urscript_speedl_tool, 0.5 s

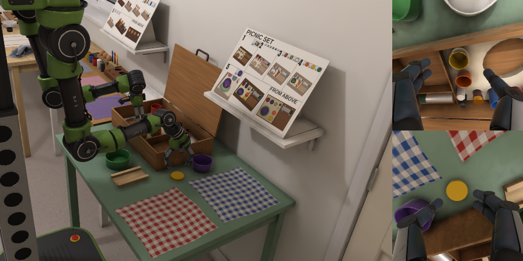R 8 955 1375, 0 100 -1, -98 0 -21, 56, tips 0 -36 145, 12 36 147, -12 36 147. L -192 904 1640, 13 99 -5, -29 9 95, 99, tips 0 59 145, 12 -57 147, -12 -57 147. Base. Camera 1027, 4 49 87, 100 -9 0

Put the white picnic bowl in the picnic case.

speedl(in_tool([0.000, 0.000, 0.000, 0.00, 0.00, 0.00]), a=5) # right
rq_move(142) # right
set_thumb([0.000, 0.000, 0.000]) # right
set_index([0.000, 0.000, 0.000]) # right
set_middle([0.000, 0.000, 0.000]) # right
speedl(in_tool([0.159, -0.001, -0.054, -0.06, 0.16, 0.60]), a=5) # left
rq_move(53) # left
set_thumb([0.000, 0.000, 0.000]) # left
set_index([0.000, 0.000, 0.000]) # left
set_middle([0.000, 0.000, 0.000]) # left
set_base([0.000, 0.000, 0.000])
